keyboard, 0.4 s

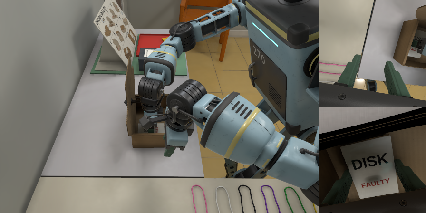R -28 716 646, -1 100 0, -2 0 100, 75. L 27 552 441, -18 97 16, -2 -17 99, 44. Base. Camera 733, 1 67 74, 100 -1 0

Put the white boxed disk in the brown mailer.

R> z11
